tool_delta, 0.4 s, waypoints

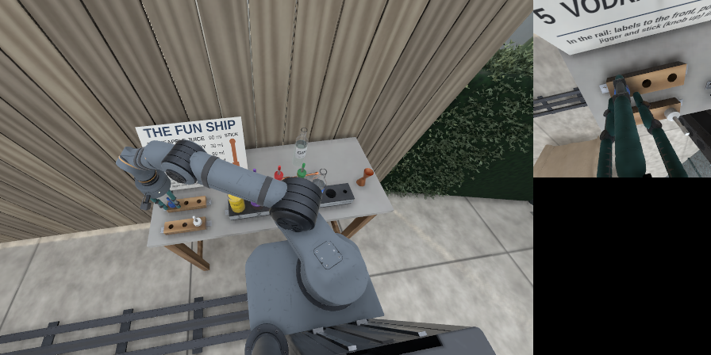R -405 795 383, 0 100 0, 78 0 63, 46. Camera 840, 0 84 54, 100 0 0

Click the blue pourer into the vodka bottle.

R500500500501500501472
